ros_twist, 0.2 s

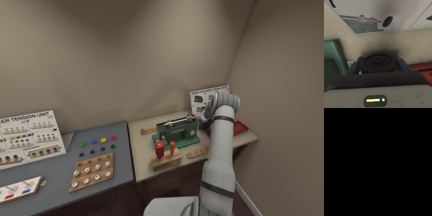R 671 -246 30, 1 0 -100, 27 -96 1, 87. Base. Camera 10 146 767, 79 -3 -62, -4 -100 0

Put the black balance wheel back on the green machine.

twist: {linear: {x: 0.000, y: 0.000, z: 0.090}, angular: {x: 0.00, y: 0.00, z: -0.52}}
gripper: {position: 0.075}
cmd_vel: {linear: {x: 0.000, y: 0.000}, angular: {z: 0.00}}
